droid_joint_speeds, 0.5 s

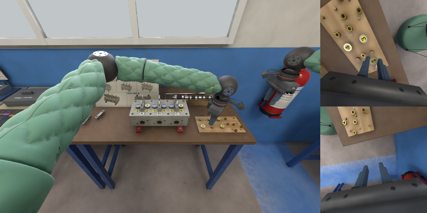R joints -37 104 35 110 99 -83 -61, 653 -563 152, 0 0 -100, 100 -1 0, 31. L joints 94 2 -98 99 -88 82 -33, 596 -277 60, 0 0 -100, -76 65 0, 22. Torso joints 562. Base. Head 0 39. Camera 147 -9 532, 77 0 -64, 0 -100 -1

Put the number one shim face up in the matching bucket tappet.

[0.00, 0.00, 0.00, 0.00, 0.00, 0.00, -0.01, 0.72, 0.17, 0.35, 0.09, 0.25, 0.15, 0.09, 0.22, 1.00, -0.003, 0.000, 0.000, 0.000, 0.00, 0.00]
